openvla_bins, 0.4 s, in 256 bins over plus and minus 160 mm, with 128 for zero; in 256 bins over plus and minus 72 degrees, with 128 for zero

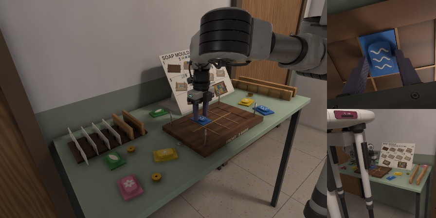R 158 27 838, 7 89 44, 80 -32 52, 44. Base. Camera 445, -7 -90 -44

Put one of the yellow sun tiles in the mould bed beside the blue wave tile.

93 135 84 126 101 114 115 128 128 128
